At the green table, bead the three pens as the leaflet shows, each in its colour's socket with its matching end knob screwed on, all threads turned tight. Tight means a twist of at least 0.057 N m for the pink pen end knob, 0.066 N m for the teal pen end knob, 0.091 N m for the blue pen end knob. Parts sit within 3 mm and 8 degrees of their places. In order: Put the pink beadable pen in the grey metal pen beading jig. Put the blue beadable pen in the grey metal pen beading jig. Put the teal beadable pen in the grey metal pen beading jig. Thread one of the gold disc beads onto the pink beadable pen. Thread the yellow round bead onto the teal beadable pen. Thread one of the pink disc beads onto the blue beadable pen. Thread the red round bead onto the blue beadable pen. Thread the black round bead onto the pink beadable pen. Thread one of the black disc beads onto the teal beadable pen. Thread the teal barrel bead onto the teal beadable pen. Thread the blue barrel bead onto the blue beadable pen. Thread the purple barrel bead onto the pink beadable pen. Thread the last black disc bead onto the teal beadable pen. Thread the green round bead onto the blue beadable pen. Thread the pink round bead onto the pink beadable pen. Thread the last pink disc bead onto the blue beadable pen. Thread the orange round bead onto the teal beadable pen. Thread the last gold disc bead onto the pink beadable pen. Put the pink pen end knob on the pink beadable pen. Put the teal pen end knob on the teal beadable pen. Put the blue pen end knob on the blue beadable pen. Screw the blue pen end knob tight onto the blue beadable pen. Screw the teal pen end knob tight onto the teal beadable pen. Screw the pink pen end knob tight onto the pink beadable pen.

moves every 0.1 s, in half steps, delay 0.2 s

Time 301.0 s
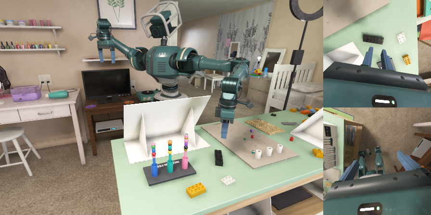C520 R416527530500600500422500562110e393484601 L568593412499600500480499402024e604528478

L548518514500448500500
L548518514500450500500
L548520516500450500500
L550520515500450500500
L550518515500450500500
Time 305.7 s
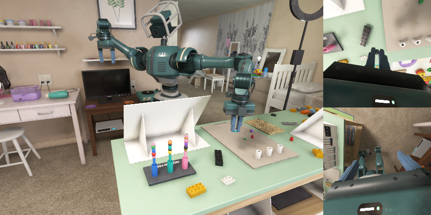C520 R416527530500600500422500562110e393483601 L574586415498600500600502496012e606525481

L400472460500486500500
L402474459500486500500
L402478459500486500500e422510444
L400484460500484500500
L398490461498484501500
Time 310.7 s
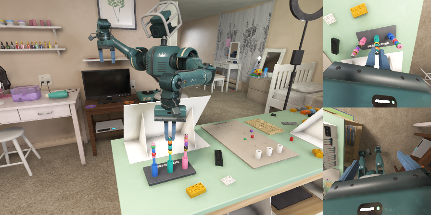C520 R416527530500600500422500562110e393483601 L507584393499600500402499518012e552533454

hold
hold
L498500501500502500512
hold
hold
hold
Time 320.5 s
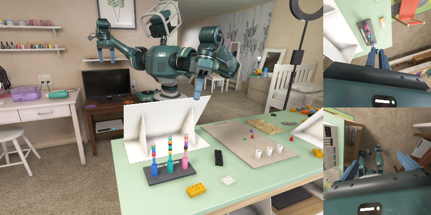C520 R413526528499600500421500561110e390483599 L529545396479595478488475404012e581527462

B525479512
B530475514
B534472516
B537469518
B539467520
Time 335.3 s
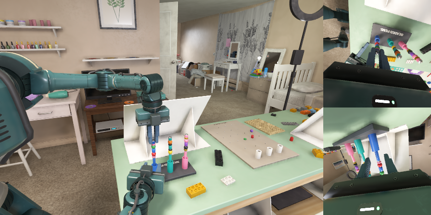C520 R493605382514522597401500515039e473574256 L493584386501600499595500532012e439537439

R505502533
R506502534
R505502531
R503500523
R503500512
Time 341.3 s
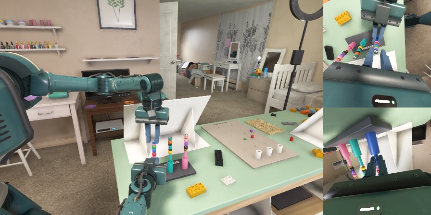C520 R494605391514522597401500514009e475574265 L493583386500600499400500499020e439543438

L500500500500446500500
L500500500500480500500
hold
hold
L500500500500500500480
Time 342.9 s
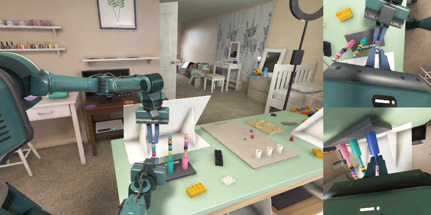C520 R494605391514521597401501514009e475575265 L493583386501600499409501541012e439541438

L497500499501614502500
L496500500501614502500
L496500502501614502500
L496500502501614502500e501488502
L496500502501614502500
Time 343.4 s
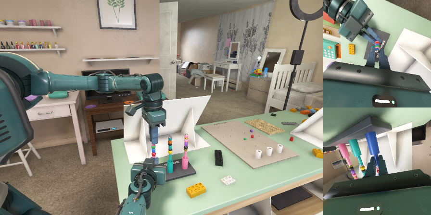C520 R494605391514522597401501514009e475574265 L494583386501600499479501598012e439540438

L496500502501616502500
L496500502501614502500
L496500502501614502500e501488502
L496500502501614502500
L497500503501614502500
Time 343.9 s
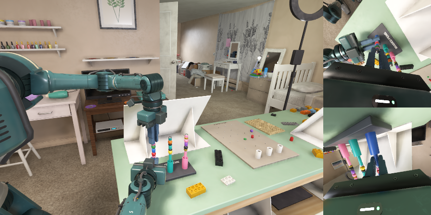C520 R494605391514522596401501514009e475574265 L493583386501600499581500559012e439537439

L499500503501614502500
L499500503501614502500
L498500501500614500500
L498500501500614500500e499488503
L499500503500614500500
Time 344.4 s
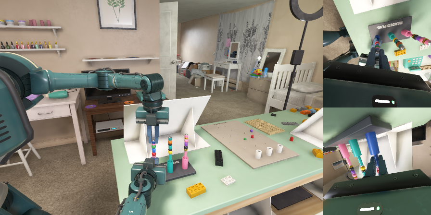C520 R494605391514522597401501514009e475574265 L493583386500600499595499470012e439536439

L499500503500614500500
L499500503502612499500
L498500501502612499500
L498500501503612501500
L500500500501604502500
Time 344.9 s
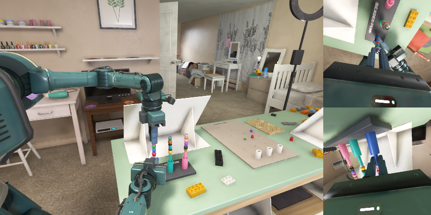C520 R494605391514522597401500514009e475574265 L493584386501600499522499402012e439535439

L500500500501588502510e502492499
L500500500500554500508
hold
hold
L500500500500494500500
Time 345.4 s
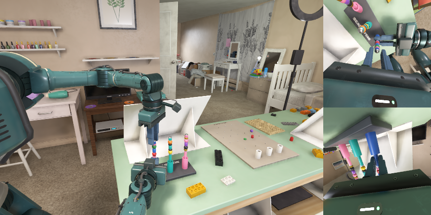C520 R494605391514522597401500515009e475574265 L493583386500600499451499413020e439534439

L500500500500462500500
L499500498500428500500
L499500498500404500500
L500500500500392500500e500502500
L501500502500388500500
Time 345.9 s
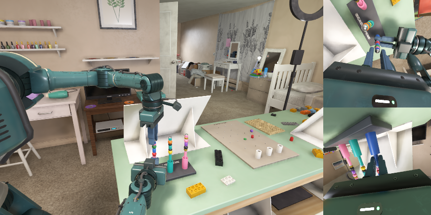C520 R494605391514522597401500515009e475574265 L493584386500600499484499401020e439535439

L501500502500386500500
L500500500500388500500e500500500
L499500498500388500500
L500500500500388500500
L500500500500388500500
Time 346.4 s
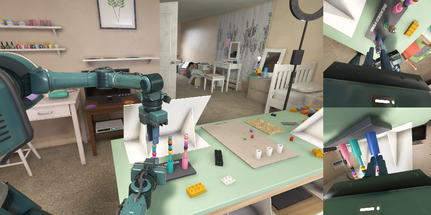C520 R494605391514522597401500515009e475574265 L493584386500600499577499436020e439535439

L500500500500386500500
L500500500500386500500e500500500
L500500500500388500500
L500500500500388500500
L500500500498388501500
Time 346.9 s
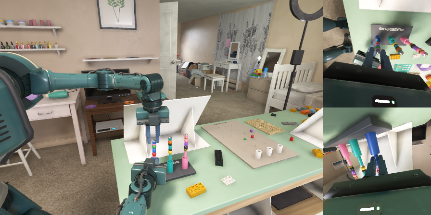C520 R494605391514522597401500515009e475574265 L493584386500600499594500534020e439536439

L500500500500388500500
L500500500500386500500e500500500
L500500500500386500500
L500500500500388500500
L500502500500388500500
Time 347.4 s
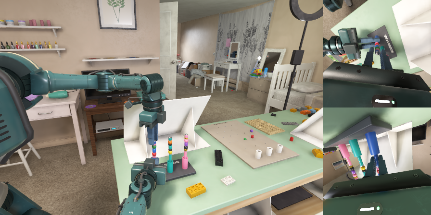C520 R494605391514522597401500515009e475574265 L493583386500600499517501598020e439538439

L500500500500388500500
L500500500500388500500e498506501
L500500500500388500500
L500498500499386498500
L499500498499386498500
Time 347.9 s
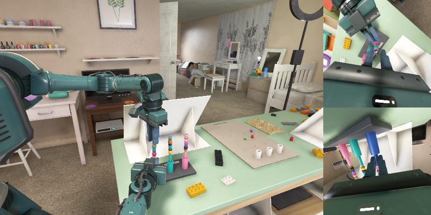C520 R494605391514522597401500515009e475574265 L493584386500600499424500565020e439540438

L500500500500390500500e499508498
L500500500500396500500
L500500500500410500500
L499502498500446500500
L500500500500480500500
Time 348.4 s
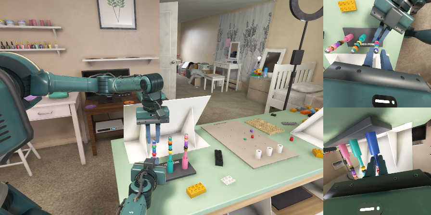C520 R494605391514522597401500515009e475574265 L493583386501600499404500471020e439543437

hold
hold
L500500500500502500480
hold
hold
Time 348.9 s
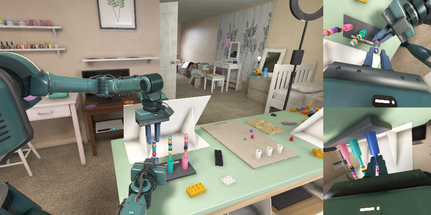C520 R494605391514522597401500514009e475574265 L493583386501600499410500456019e439544437

hold
L497500499500506500500
L497500499500536500500e501492502
L499500498501572502500
L499500498501598502500
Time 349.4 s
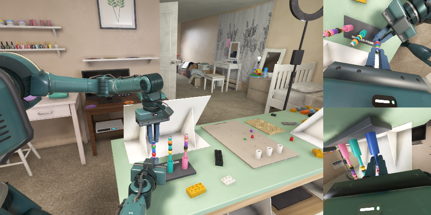C520 R494605391514521597401501514009e475575265 L493583387501600499406501466012e439543438

L497500499499610503500
L497500499499614503500e498488505
L497500499501614502500
L497500499501614502500
L496500500501614502500
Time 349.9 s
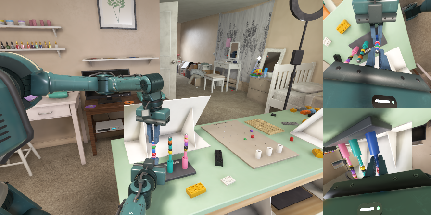C520 R494605391514521597401501514009e475575265 L494583386501600499425501567012e439540438

L496500500501614502500
L496500500501614502500e501488502
L496500502501614502500
L496500502501614502500
L496500502501614502500
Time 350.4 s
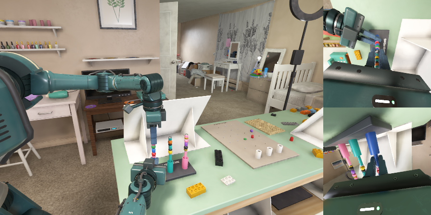C520 R494605391514522597401501514009e475574265 L494583386501600499509501600012e439538439

L496500502501614502500
L496500502501614502500e501488502
L496500502501616502500
L496500502501616502500
L499500503503614501500
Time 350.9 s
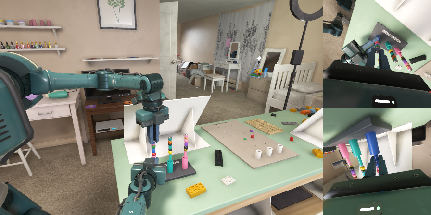C520 R494605391514522596401501514009e475574265 L493583386501600499591500542012e439537439

L499500503503614501500
L499500503501614502500
L499500503501614502500e501486502
L498500501500614500500
L498500501500614500500
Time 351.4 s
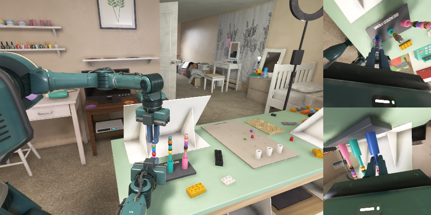C520 R494605391514522597401501514009e475574265 L493584386500600499582499443012e439535439

L498500501500614500500
L498500501500612500500
L498500501502610499500
L500500500503604501500
L500500500501590502510e502490499
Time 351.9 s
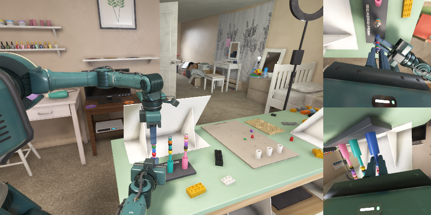C520 R494605391514521597401501514009e475574265 L493584386501600499482499402012e439534440

L500500500500554500508
hold
L500500500500502500500
L500500500500494500500
L500500500500464500500
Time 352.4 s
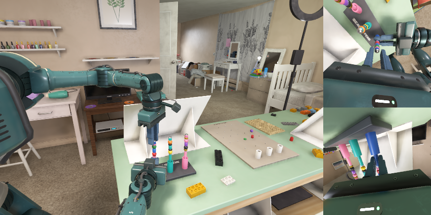C520 R494605391514522597401500515009e475574265 L493584386501600499451499413020e439533440

L500500500500428500500
L500500500500404500500
L500500500500392500500
L500500500500388500500e500500500
L500500500500386500500
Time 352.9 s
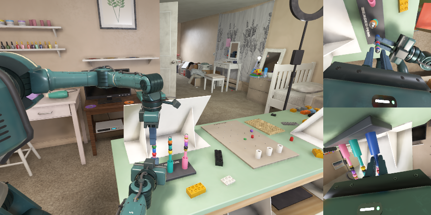C520 R494605391514522597401500515009e475574265 L493584386500600499515499401020e439535439

L500500500500388500500
L500500500500388500500
L500500500500388500500e500502500
L500500500498386501500
L500500500500386500500
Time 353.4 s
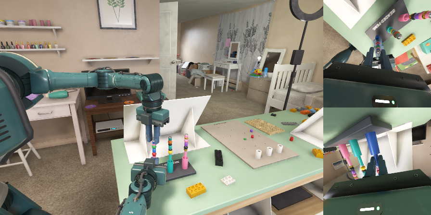C520 R494605391514522597401500515009e475574265 L493584386500600499593499463020e439536439

L500500500500388500500
L500500500500388500500e500500500
L500500500500388500500
L500500500500388500500
L500500500500388500500
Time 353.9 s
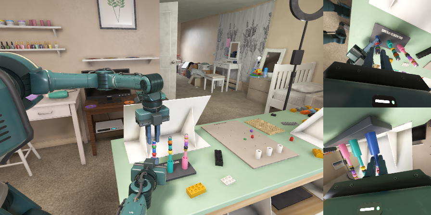C520 R494605391514522597401500515009e475574265 L493583386500600499579500562020e439537439

L500500500500388500500
L500500500500386500500e498504501
L500500500500386500500
L500500500500388500500
L500500500498388501500
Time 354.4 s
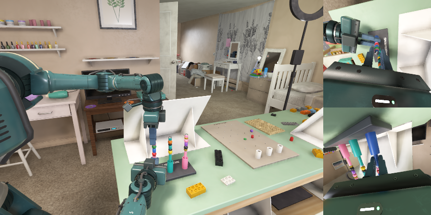C520 R494605391514522597401500515009e475574265 L493583386500600500486500599020e439539438

L500500500499388498500e498504501
L500500500500388500500
L500500500500388500500
L500500500500386500500
L500500500500388500500e501506497
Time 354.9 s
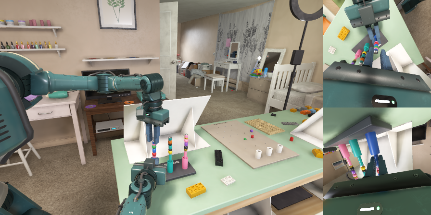C520 R494605391514522597401500515009e475574265 L493583386500600499404500528020e439541438

L499500498500396500500
L500500500500412500500
L500500500500448500500
L500500500500480500500
hold
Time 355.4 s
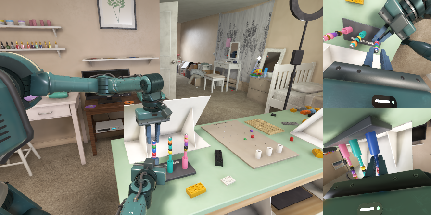C520 R494605391514522597401500515009e475574265 L493583386500600499409500458020e439543437

hold
L500500500500502500480
hold
hold
L497500499500500500500
L499500498500506500500
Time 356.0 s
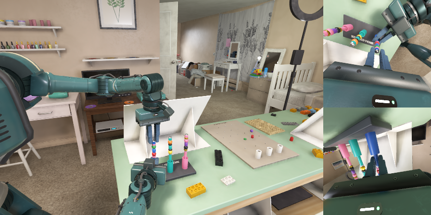C520 R494605391514522597401501514009e475575265 L493583386500600499410500457012e439543437

L500500500500538500500
L500500500500572500500
L498500501500596500500e500488504
L497500499500608500500
L497500499500612500500
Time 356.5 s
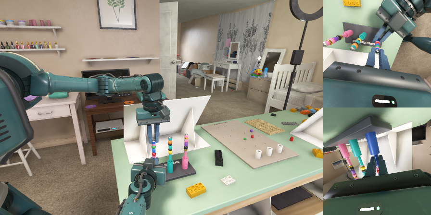C520 R494605391514522597401501514009e475574265 L493583386500600499400500491012e439542438

L497500499501612502500
L497500499501614502500
L497500499501614502500e501488502
L496500500501614502500
L496500500501612502500
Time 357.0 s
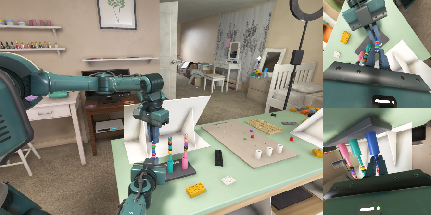C520 R494605391514522597401501514009e475574265 L494583386501600499441501581012e439540438

L496500502501612502500
L496500502501614502500e501488502
L496500502501614502500
L496500502501612502500
L496500502501612502500
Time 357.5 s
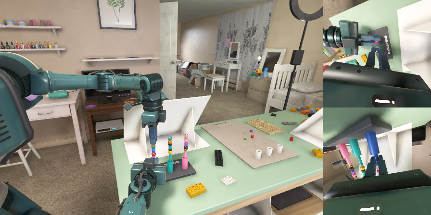C520 R494605391514522596401501514009e475574265 L493583386501600499550500587012e439537439

L497500503501614502500
L497500503501614502500
L499500503503612501500e501486502
L499500503503612501500
L499500503501612502500
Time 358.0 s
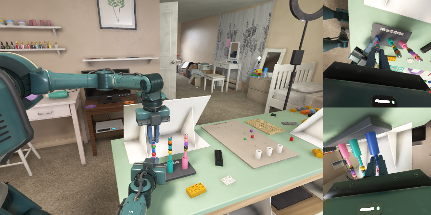C520 R494605391514522596401501514009e475574265 L493583386501600498599499511012e439536439

L499500503500612500500
L498500501500614500500
L498500501502614499500
L498500501502612499500e499488503
L499500503501612502500
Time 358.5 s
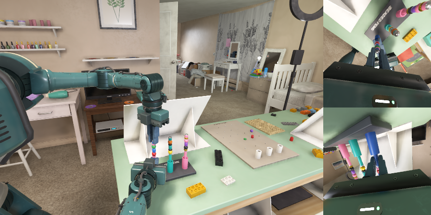C520 R494605391514522597401500514009e475574265 L493584386501600499560499420012e439535439

L499500503501612502500
L500500500500604500500
L500500500500588500510
L500500500500554500508
hold
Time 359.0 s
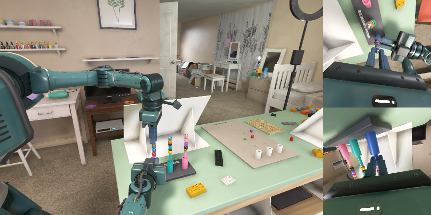C520 R494605391514522597401500514009e475574265 L493584386501600499466499406012e439534439

hold
L500500500500494500500
L500500500500462500500
L499500498500428500500
L499500498500404500500e500498500
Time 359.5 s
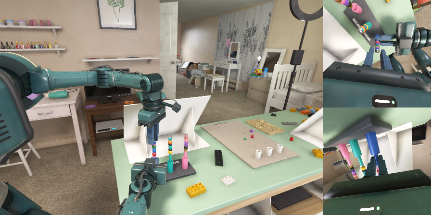C520 R494605391514522597401500515009e475574265 L493583386500600499455499411020e439534440

L500500500500392500500
L501500502500388500500
L500500500500388500500
L500498500500388500500e500502500
L500500500500388500500
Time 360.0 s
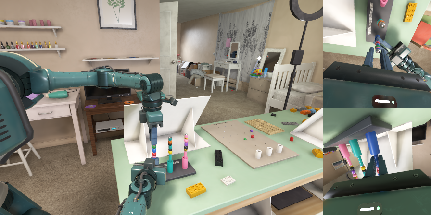C520 R494605391514522597401500515009e475574265 L493584386501600499554499416020e439535439

L500500500500386500500
L500500500500386500500
L500500500498388501500e500500500
L500500500498388501500
L500500500500388500500
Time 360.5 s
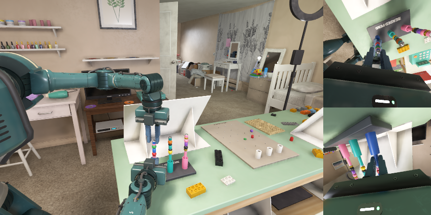C520 R494605391514522597401500515009e475574265 L493584386501600499600500504020e439536439

L500502500500388500500
L500500500500388500500
L500500500500386500500e500500500
L500500500500388500500
L500500500500388500500
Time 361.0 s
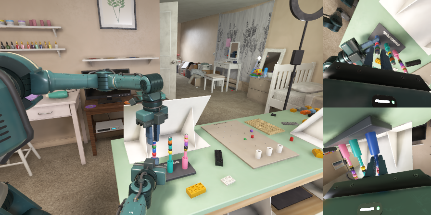C520 R494605391514522597401500515009e475574265 L493583386501600499556500583020e439538439

L500500500498388501500
L500500500498386501500
L500500500500386500500e498504501
L500500500500388500500
L500500500500388500500
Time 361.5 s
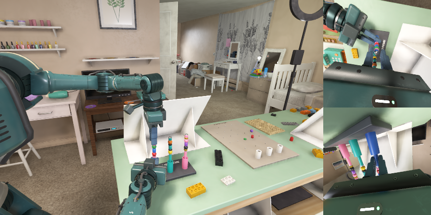C520 R494605391514522597401500515009e475574265 L493583386500600499456501590020e439539438

L500502500500388500500
L500500500500388500500e501506497
L499500498500388500500
L500500500500396500500
L500500500500412500500
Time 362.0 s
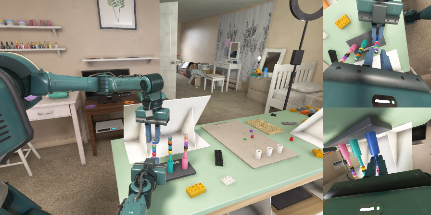C520 R494605391514522597401500515009e475574265 L493583386500600499400500508020e439542438

L500500500500446500500
hold
hold
hold
L500500500500500500480
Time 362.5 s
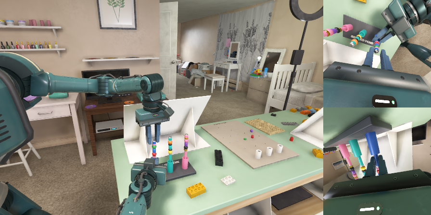C520 R494605391514522597401500515009e475574265 L493584386500600499410500457020e439543437

hold
hold
hold
L497500499500520500500
L497500499500556500500e500488504
L497500499500586500500
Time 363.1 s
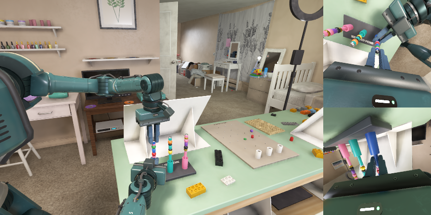C520 R494605391514522597401501514009e475575265 L493584386500600499409500458012e439543437

L497500499500604500500
L497500499501612502500
L497500499501614502500
L497500499501614502500
L497500499501616502500e501488502
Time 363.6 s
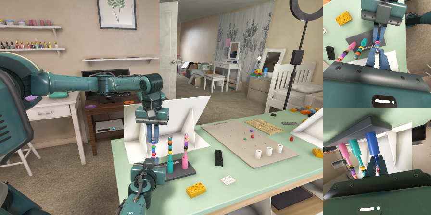C520 R494605391514521597401501514009e475575265 L493584386501600499408501540012e439541438

L497500499501616502500
L496500500501614502500
L496500502501614502500
L496500502502614504500
L496500502502614504500e501486502
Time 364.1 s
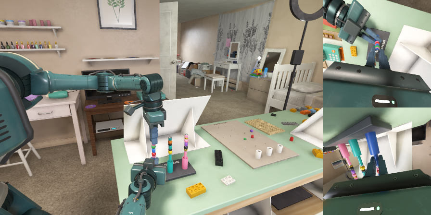C520 R494605391514522597401501514009e475574265 L494584386502600499499501600012e438539439

L496500502501614502500
L496500502501614502500
L496500502501614502500
L496500502501614502500
L496498502501614502500
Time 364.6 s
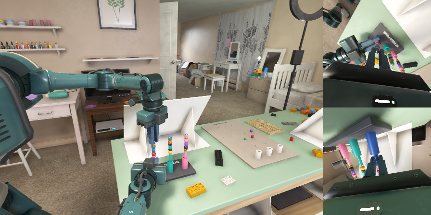C520 R494605391514522596401501514009e475574265 L493584386501600499580500560012e439537439

L499498503500614500500e501488502
L499498503500614500500
L499498503500614500500
L498500501502614499500
L498500501502614499500
